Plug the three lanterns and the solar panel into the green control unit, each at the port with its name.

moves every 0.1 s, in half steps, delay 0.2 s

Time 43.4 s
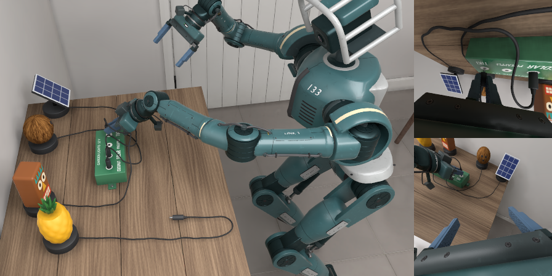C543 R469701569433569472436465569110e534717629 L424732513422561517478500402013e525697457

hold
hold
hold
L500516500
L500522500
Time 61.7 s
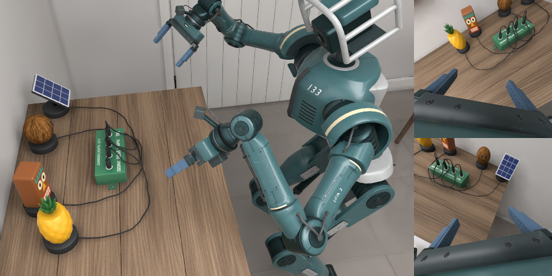C543 R469701569433569472436465569110e534717629 L486701440427568508545538581110e561719399

hold
hold
hold
hold
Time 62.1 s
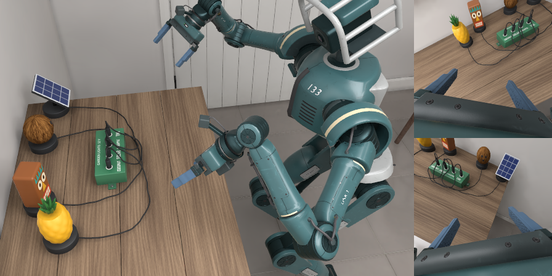C543 R469701569433569472436465569110e534718629 L488701435428569508542534584110e565719397

hold
hold
hold
hold
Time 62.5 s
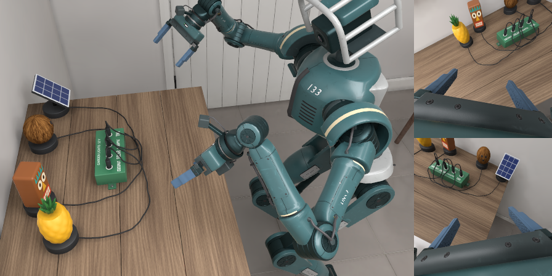C543 R469701569433569472436465569110e534717629 L488701435428569508542535584110e565719397

hold
hold
hold
hold
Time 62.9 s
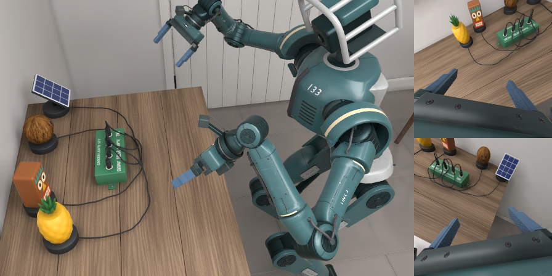C543 R469701569433569472436465569110e534717629 L488701435428569508542535584110e565719397

done
